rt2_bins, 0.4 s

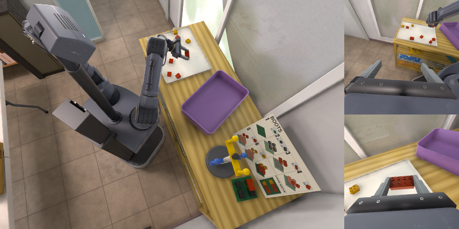R 628 -119 127, 47 -67 -57, -82 -57 0, 62. L 218 425 317, 71 -34 -62, -43 -90 0, 110. Base. Camera -153 -482 1156, 31 18 -94, 56 -83 2

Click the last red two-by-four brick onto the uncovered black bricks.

0 73 72 163 131 129 84 134 128 128 128 128 128 128 0 128 128 128
